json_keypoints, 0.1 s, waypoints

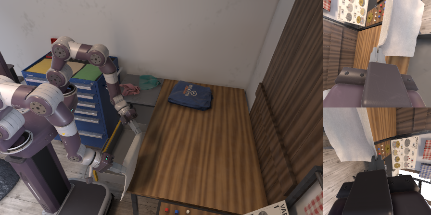R 493 -134 1033, 78 18 -60, 61 0 79, 4. L 495 119 1032, 68 -51 -53, -62 0 -79, 3. Base. Camera 745 -642 1865, -12 76 -64, 98 19 3
{"right": {"points": [399.4, -155.4, 1105.5, 485.3, -134.1, 1023.5, 500.2, -134.1, 1042.8]}, "left": {"points": [413.6, 179.5, 1095.7, 488.0, 118.8, 1022.8, 502.0, 118.7, 1040.8]}, "base": [0.0, 0.0, 0.000]}

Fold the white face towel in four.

{"right": {"points": [448.7, -154.1, 1060.0, 533.7, -132.9, 977.0, 550.0, -133.0, 997.9]}, "left": {"points": [462.6, 180.3, 1050.8, 537.7, 120.3, 978.2, 550.8, 120.2, 995.0]}, "base": [-0.2, -0.8, 0.000]}
